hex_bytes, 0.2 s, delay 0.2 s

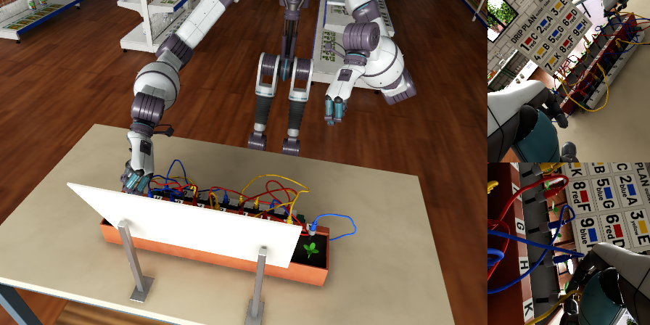R -309 729 679, -53 76 -37, 43 -13 -89, 0, tips 24 43 133, 28 69 135, 9 54 81. L 314 603 889, 15 98 -9, 52 0 85, 14, tips 24 -34 133, 26 -83 135, 9 -54 93. Base. Camera 861, 3 66 75, 100 -4 0

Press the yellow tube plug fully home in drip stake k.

800800800800800800FFF800800800800800800800800800800800800800800800E0E800800800800800800800800800800800800
